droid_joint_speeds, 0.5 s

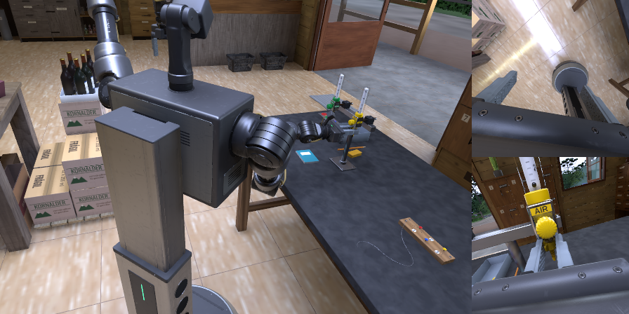R joints 33 -12 -3 86 59 -8 -30, 691 -378 234, 64 -77 1, -77 -64 0, 18. L joints -25 144 33 95 -80 46 127, 474 420 435, 0 0 -100, 0 -100 0, 110. Torso joints 795. Base. Camera -572 -505 820, 74 40 -54, 50 -86 6

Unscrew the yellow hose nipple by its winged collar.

[0.07, -0.01, -0.02, -0.14, 0.13, 0.08, 0.04, 0.99, 0.00, 0.01, 0.00, -0.01, 0.00, 0.01, -0.01, 0.00, -0.002, 0.000, 0.000, -0.002]
